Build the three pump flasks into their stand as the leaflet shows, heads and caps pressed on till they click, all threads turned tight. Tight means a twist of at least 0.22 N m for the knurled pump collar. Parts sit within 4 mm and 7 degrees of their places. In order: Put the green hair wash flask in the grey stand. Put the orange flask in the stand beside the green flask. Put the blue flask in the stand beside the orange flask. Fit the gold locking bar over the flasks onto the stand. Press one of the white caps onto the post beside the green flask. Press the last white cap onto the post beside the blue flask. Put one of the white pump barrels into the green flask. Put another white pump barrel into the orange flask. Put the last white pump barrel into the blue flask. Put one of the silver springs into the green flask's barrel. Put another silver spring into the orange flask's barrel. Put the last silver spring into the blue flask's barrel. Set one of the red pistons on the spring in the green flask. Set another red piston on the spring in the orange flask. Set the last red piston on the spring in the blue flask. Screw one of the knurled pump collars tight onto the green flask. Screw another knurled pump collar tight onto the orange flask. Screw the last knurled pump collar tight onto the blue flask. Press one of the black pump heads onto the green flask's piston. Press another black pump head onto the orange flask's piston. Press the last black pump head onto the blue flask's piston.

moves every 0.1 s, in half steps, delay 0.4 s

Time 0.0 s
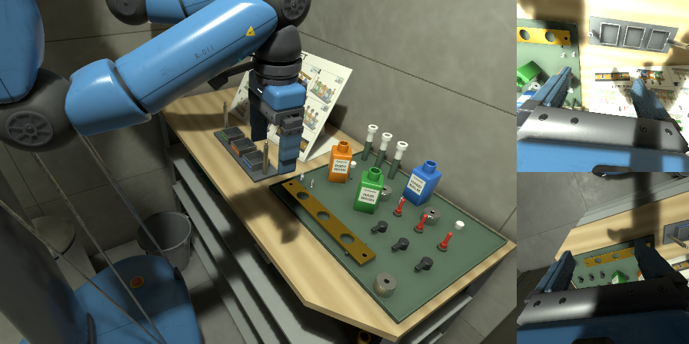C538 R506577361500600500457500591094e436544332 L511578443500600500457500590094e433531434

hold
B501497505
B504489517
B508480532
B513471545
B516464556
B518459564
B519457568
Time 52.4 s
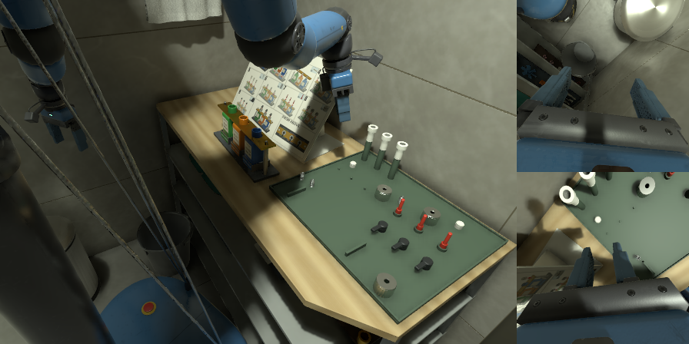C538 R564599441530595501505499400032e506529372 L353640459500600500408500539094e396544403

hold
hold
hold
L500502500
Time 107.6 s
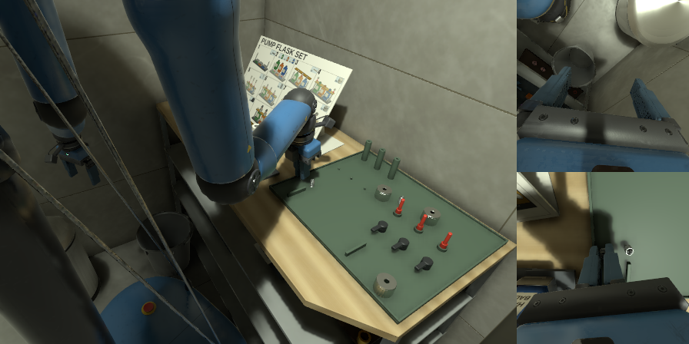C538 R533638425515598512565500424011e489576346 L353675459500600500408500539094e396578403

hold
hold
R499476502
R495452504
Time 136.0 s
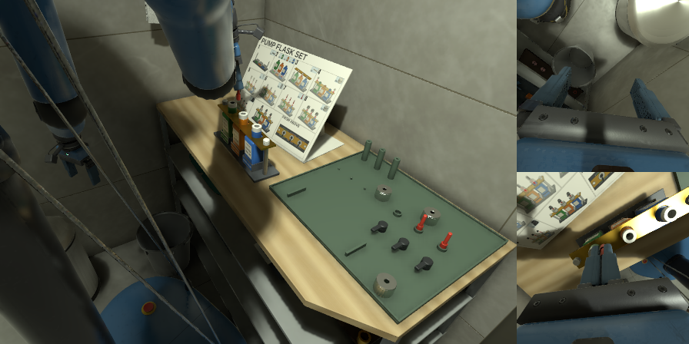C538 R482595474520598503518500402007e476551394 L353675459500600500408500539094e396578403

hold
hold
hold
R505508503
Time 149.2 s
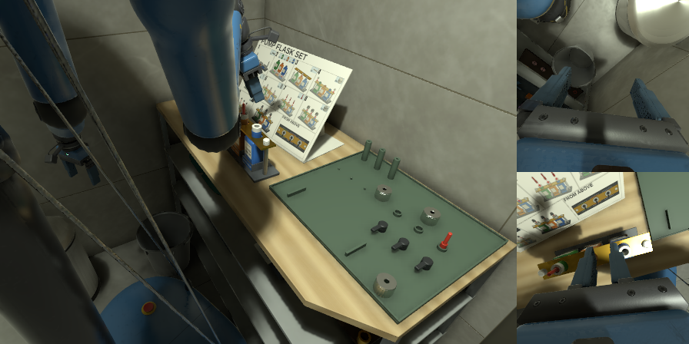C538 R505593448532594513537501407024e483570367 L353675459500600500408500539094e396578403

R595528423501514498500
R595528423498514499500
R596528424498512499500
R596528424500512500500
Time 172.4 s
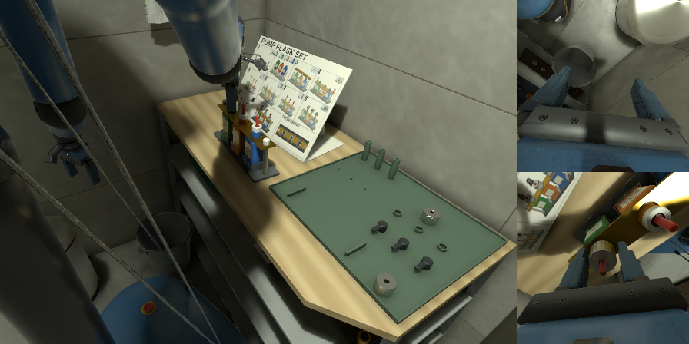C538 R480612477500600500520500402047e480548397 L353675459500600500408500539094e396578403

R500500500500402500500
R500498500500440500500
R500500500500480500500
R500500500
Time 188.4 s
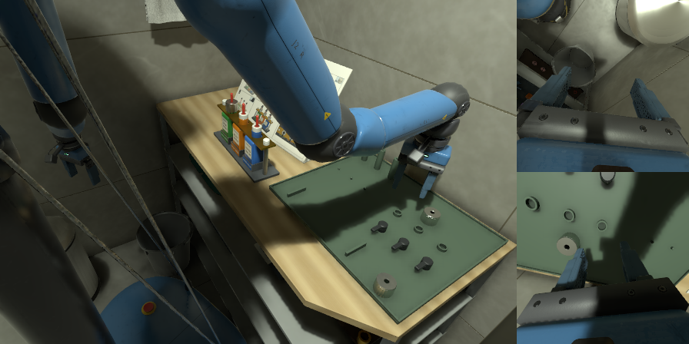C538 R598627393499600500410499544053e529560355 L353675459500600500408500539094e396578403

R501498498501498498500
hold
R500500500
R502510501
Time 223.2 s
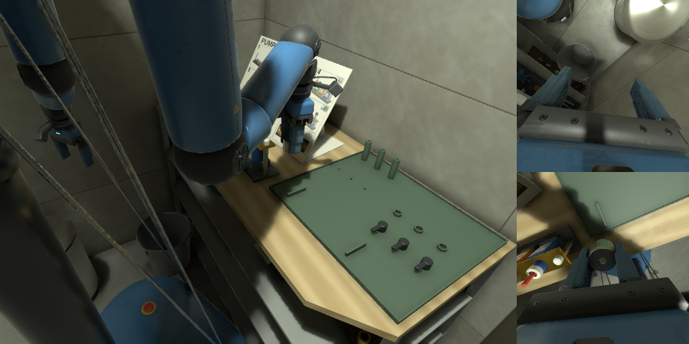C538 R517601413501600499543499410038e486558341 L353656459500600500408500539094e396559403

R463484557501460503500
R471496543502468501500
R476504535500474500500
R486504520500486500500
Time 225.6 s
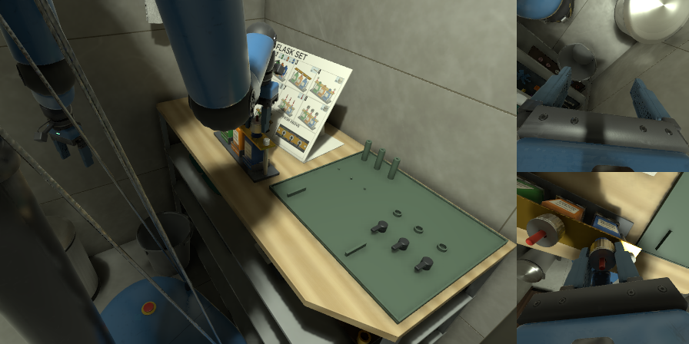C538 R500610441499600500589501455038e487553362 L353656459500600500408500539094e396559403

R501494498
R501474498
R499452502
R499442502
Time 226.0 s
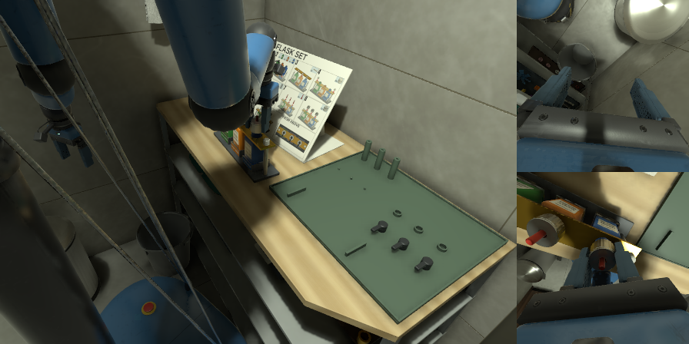C538 R500610441499600500589501455038e487553362 L353656459500600500408500539094e396559403

R498444499
R499456497
R501476498
hold
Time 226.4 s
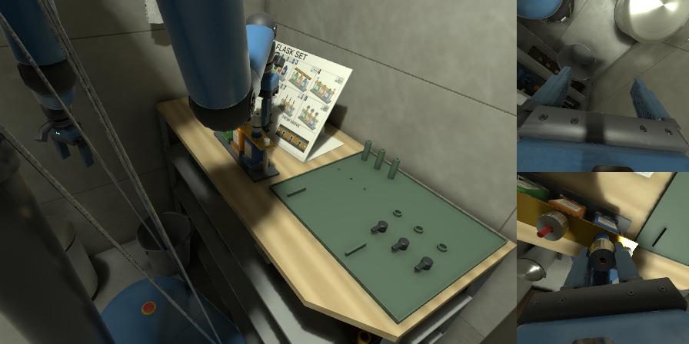C538 R500601441500600500589500455038e487553363 L353656459500600500408500539094e396559403

hold
hold
hold
R498504499
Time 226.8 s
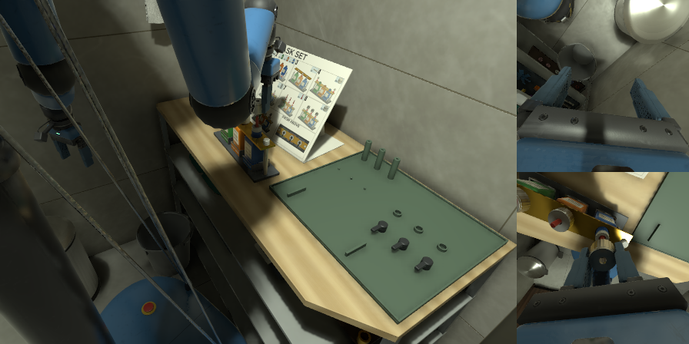C538 R500595441500600500589500455038e487552363 L353656459500600500408500539094e396559403

R500508500
R500510500
R500512500
R500512500
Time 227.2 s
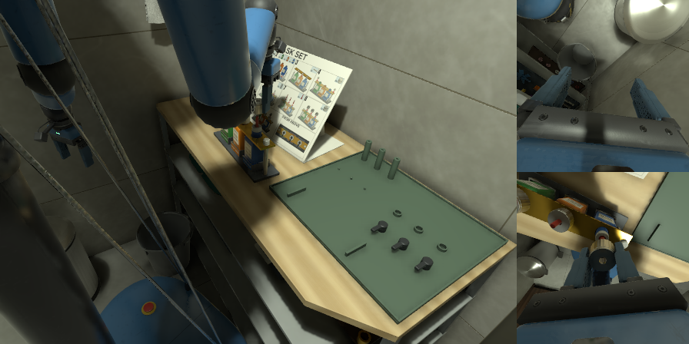C538 R500596441500600500589500455038e487552363 L353656459500600500408500539094e396559403

R500510500
R498510499
R498510499
R500510500
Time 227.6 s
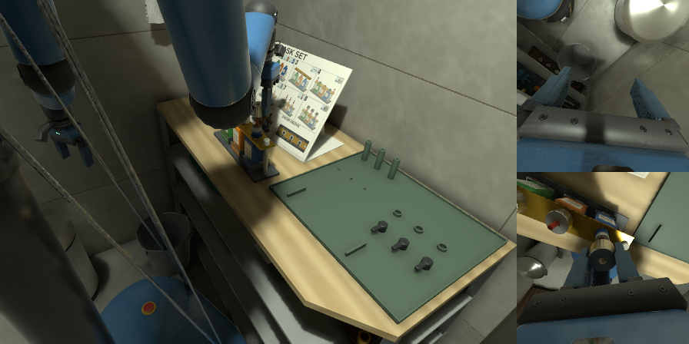C538 R500598441500600500589500455038e487552363 L353656459500600500408500539094e396559403

R500510500
R500510500
R500512500
R500512500
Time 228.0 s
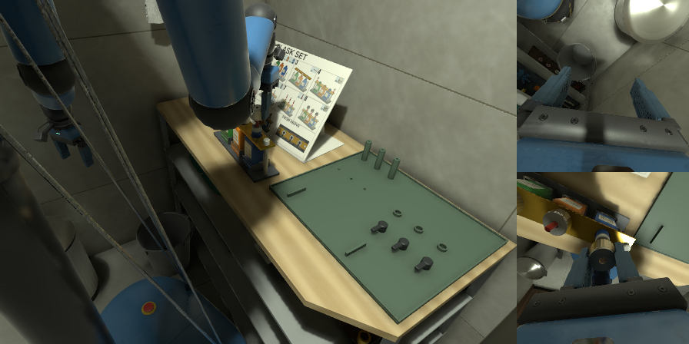C538 R500601441500600500589500455038e487553363 L353656459500600500408500539094e396559403

R500510500
R500510500
R501510498
R501510498
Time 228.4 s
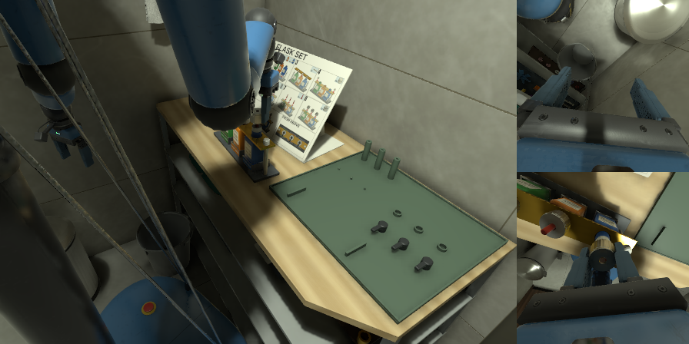C538 R500603441500600500589500455038e487553362 L353656459500600500408500539094e396559403

R500510500
R500510500
R500510500
R500510500
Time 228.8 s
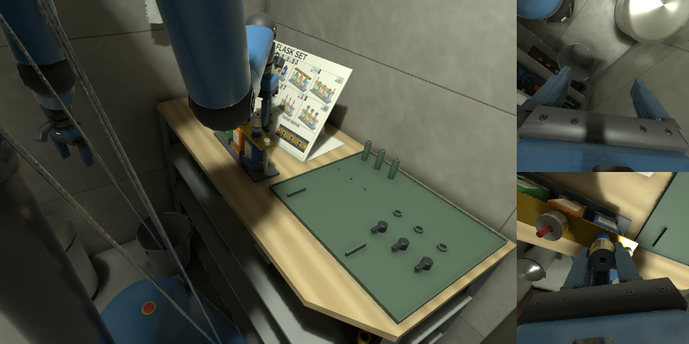C538 R500606441500600500589500455038e486553362 L353656459500600500408500539094e396559403

R500510500
R500510500
R500510500
R500510500
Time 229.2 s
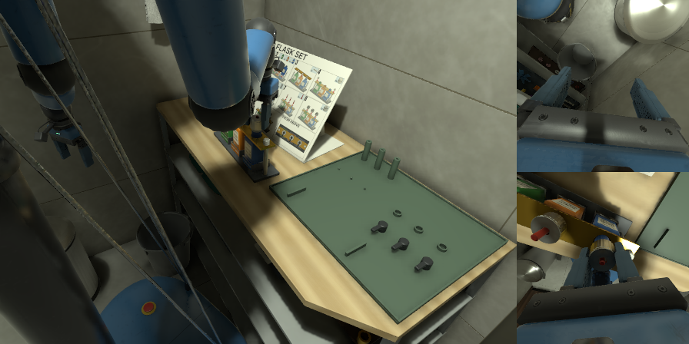C538 R500608441500600500589500455038e486553362 L353656459500600500408500539094e396559403

R500512500
R500500500
hold
hold
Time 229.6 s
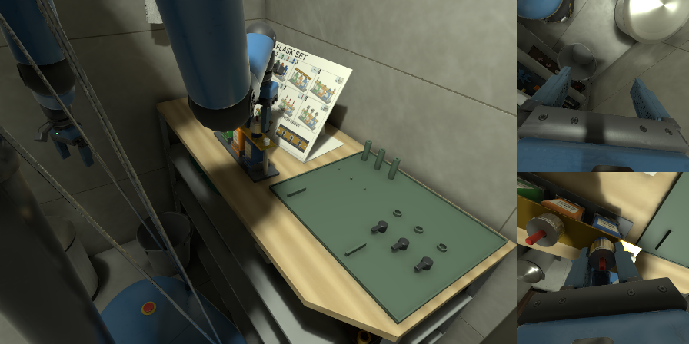C538 R500610441500600500589500455038e487553362 L353656459500600500408500539094e396559403

hold
hold
hold
hold
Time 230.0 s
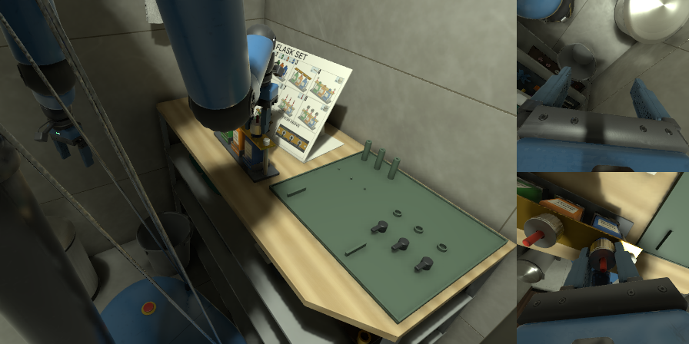C538 R500611441500600499589500455038e486553362 L353656459500600500408500539094e396559403

R499508497
R499512497500506500500
R499508497500544500500
R498502499500586500500
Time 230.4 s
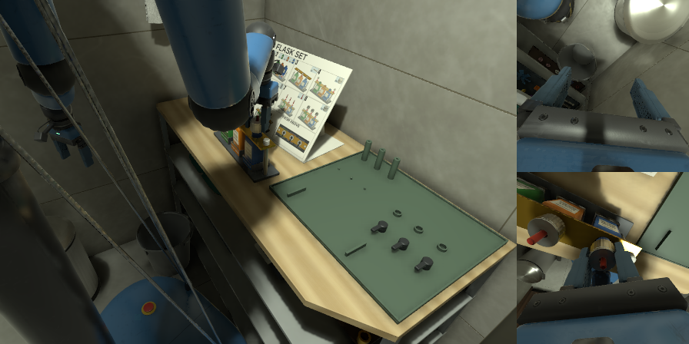C538 R500610441500600500589500455038e486553362 L353656459500600500408500539094e396559403

R498502499500604500500
R498502499500606500500
R501502498499606502500
R501502498499606502500
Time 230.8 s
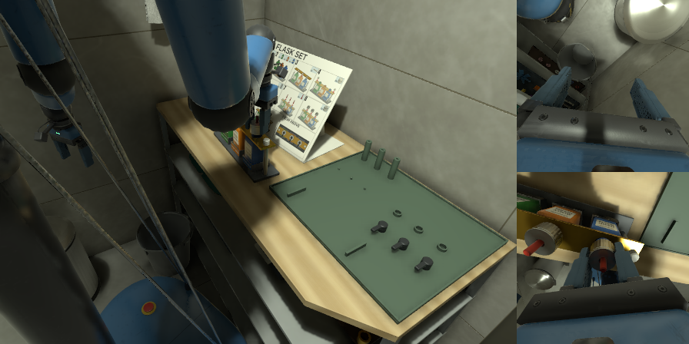C538 R500611441500600500570500428038e486553362 L353656459500600500408500539094e396559403

R499502497500606500500
R499502497500606500500
R499502497499606502500
R501502498499606502500
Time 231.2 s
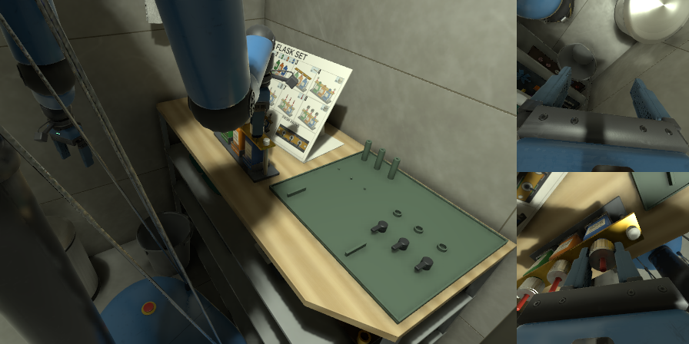C538 R500611441500600500496500400038e486553362 L353656459500600500408500539094e396559403

R499502497497604501500
R499502497497604501500
R499502497499606502500
R499502497499606502500
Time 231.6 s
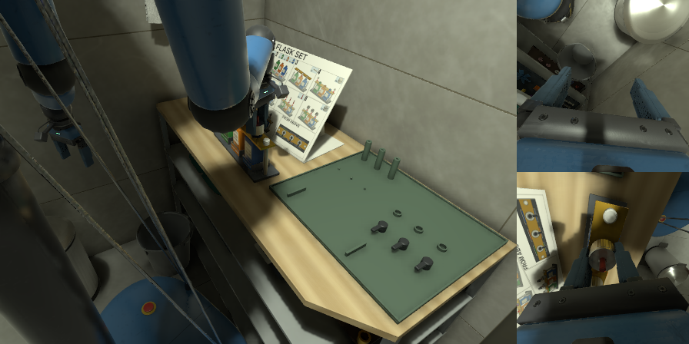C538 R500611441500600501424501435038e486553362 L353656459500600500408500539094e396559403

R499502497499606502500
R499502497499606502500
R498502496499606502500
R498502496499606502500
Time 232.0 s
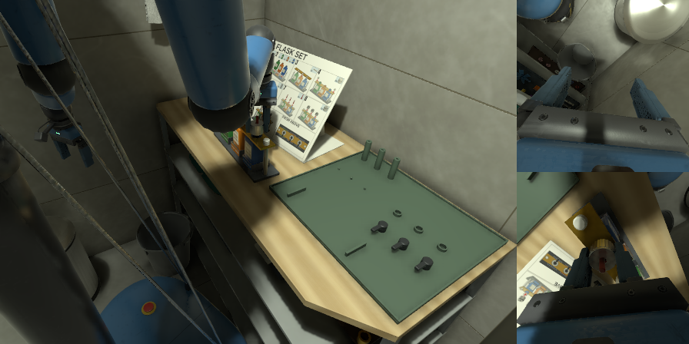C538 R500612441500600501400500510038e486553362 L353656459500600500408500539094e396559403

R498502496499606502500
R498502496499606502500
R498500496499604502500
R499500497499604502500
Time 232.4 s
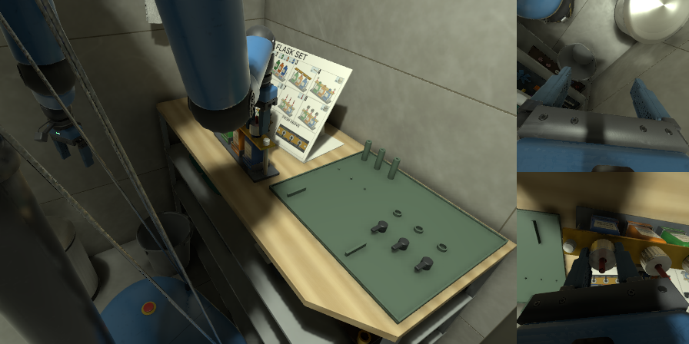C538 R500612441501600501439500579038e486553361 L353656459500600500408500539094e396559403

R498500499499606502500
R498500499499606502500
R498500499499606502500
R498500499499606502500
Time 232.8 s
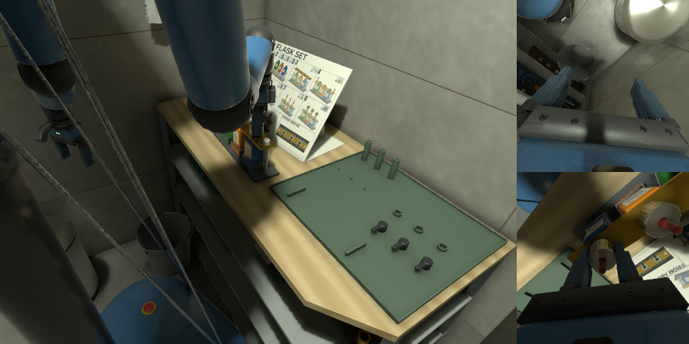C538 R500612441501600501515499599038e486553361 L353656459500600500408500539094e396559403

R498500499499606502500
R498500499500598500510
R498500499500560500509
R498500499499520502500
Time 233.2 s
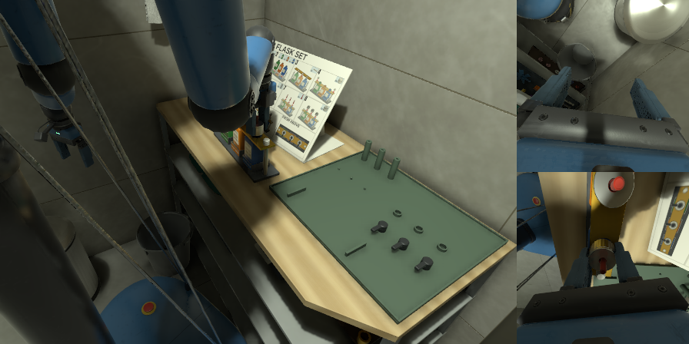C538 R500612441501600500582500557038e486553362 L353656459500600500408500539094e396559403

hold
R502498501500494500500
R500500500500456500500
R500500500500414500500
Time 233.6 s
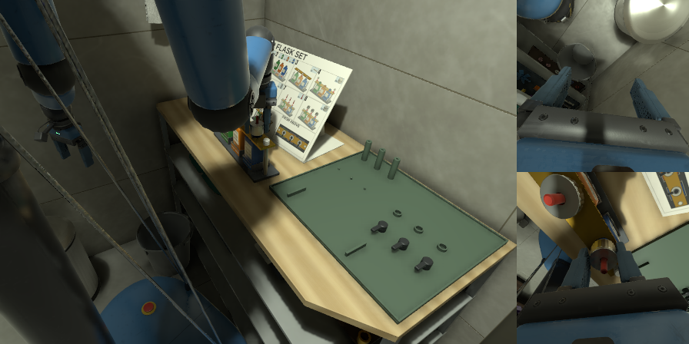C538 R499612440500600500599500513048e486553362 L353656459500600500408500539094e396559403

R500500500500396500500
R500498500502394501500
R500498500500394500500
R500500500500394500500
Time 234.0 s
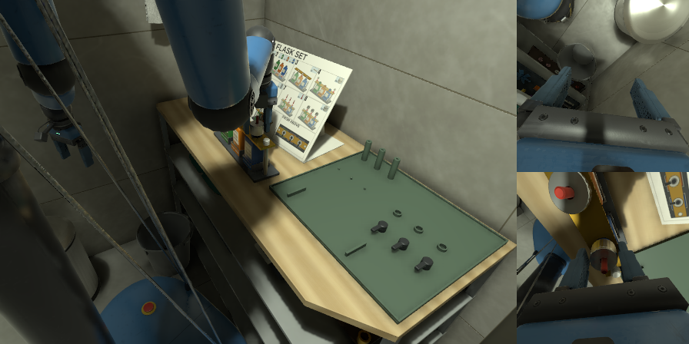C538 R499612441500600499589500545047e486553362 L353656459500600500408500539094e396559403

R500500500500394500500
R501500498500394500500
R500500500500396500500
R500500500500396500500
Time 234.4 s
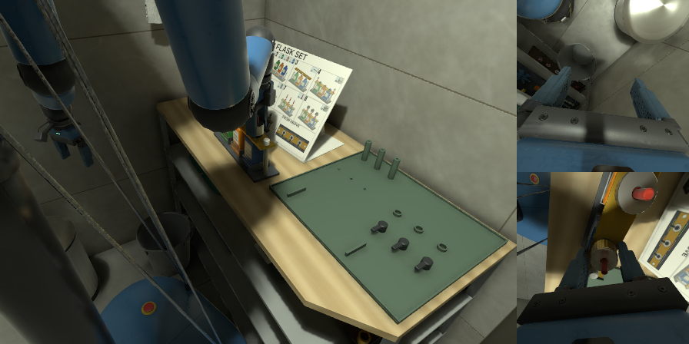C538 R499612441500600500528500596047e486553362 L353656459500600500408500539094e396559403

R500498500500394500500
R500498500500394500500
R500500500500394500500
R500500500500394500500
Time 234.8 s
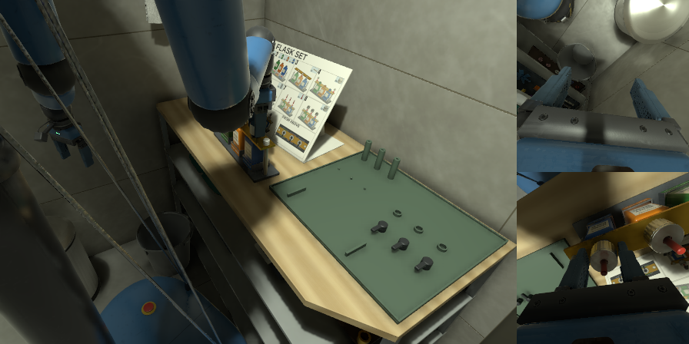C538 R500612441500600500450500587047e486553362 L353656459500600500408500539094e396559403

R500500500500394500500
R500500500500394500500
R500500500500394500500
R500498500500394500500
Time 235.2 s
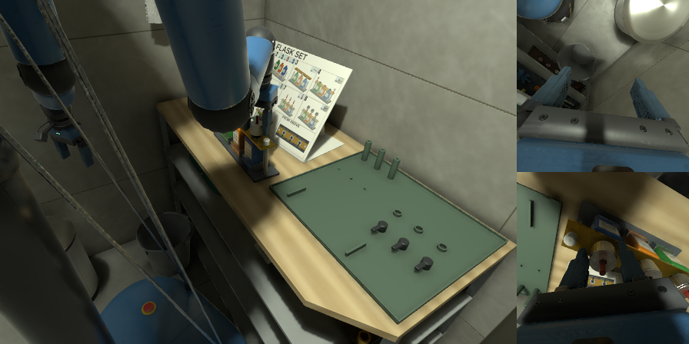C538 R500612441500600500403500523047e486553362 L353656459500600500408500539094e396559403

R500498500500394500500
R500500500501394498500
R498500499501396498500
R498500499500396500500
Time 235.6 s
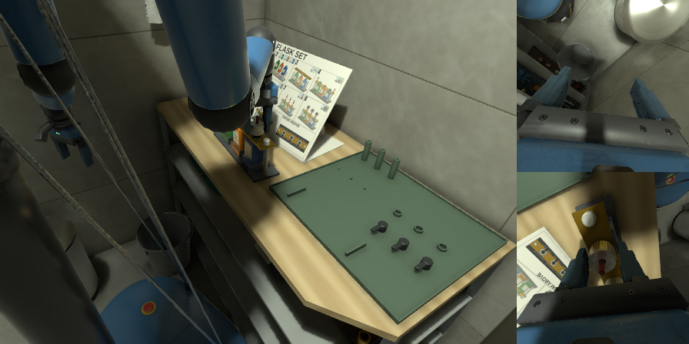C538 R500612441499600500417500445047e486553362 L353656459500600500408500539094e396559403

R500500500500394500500
R501498498500394500500
R501498498500394500500
R500500500500394500500
